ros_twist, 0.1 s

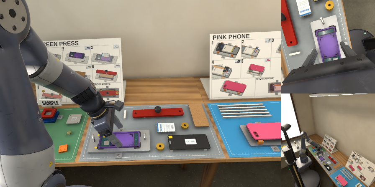R 307 -201 44, -7 -40 -92, -99 15 1, 81. Base. Camera -196 -207 596, 79 -13 -60, -20 -98 -4

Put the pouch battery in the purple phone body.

twist: {linear: {x: -0.007, y: -0.045, z: 0.083}, angular: {x: 0.08, y: 0.04, z: 0.70}}
gripper: {position: 0.081}
cmd_vel: {linear: {x: 0.000, y: 0.000}, angular: {z: 0.00}}
